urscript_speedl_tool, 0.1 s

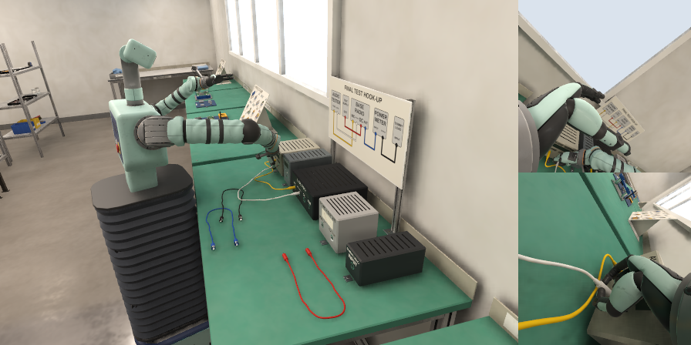R 23 670 1506, 19 98 3, -18 0 98, 2, tips 15 28 90, 15 47 92, 5 37 53. L -195 242 1670, 44 -18 -88, -90 -3 -44, 81, tips 13 10 103, 18 -89 104, 3 -89 105. Base. Camera 1553, -3 42 91, 100 7 0

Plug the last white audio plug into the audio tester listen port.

speedl(in_tool([-0.010, 0.000, -0.001, 0.00, 0.00, 0.00]), a=5) # right
rq_move(255) # right
set_thumb([0.000, 0.000, 0.000]) # right
set_index([0.000, 0.000, 0.000]) # right
set_middle([0.000, 0.000, 0.000]) # right
speedl(in_tool([0.000, 0.000, 0.000, 0.00, 0.00, 0.00]), a=5) # left
rq_move(0) # left
set_thumb([0.000, 0.000, 0.000]) # left
set_index([0.000, 0.000, 0.000]) # left
set_middle([0.000, 0.000, 0.000]) # left
set_base([0.000, 0.000, 0.00])
